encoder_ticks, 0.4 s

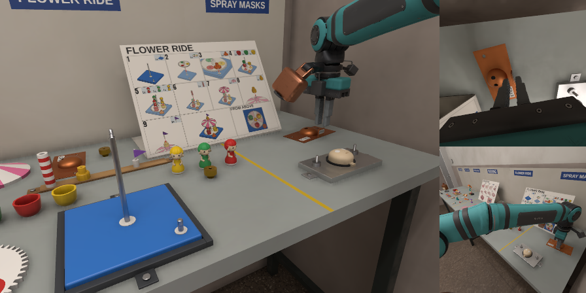R joints 19 29 72 0 79 -120, 891 -285 49, 0 0 -100, -98 -19 0, 14. Camera 347 283 263, 85 -39 -36, -43 -90 -3
2264,2377,2869,2050,2942,686,14

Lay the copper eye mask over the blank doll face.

2264,2380,2891,2050,2917,686,14
